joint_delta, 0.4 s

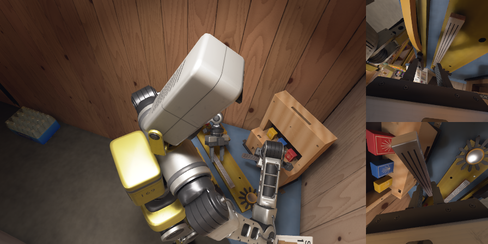R joints 33 22 -37 113 38 -103 -77, 442 -91 171, 28 21 -94, -75 -56 -35, 22. L joints 11 22 -30 104 70 -93 -55, 299 40 75, -31 -64 -70, 95 -19 -25, 44. Torso joints 473. Base. Camera -68 -329 1018, 27 55 -79, 89 -45 -1

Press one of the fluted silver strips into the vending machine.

R574552468531487484396478 L499493493484475527485500 B500500500
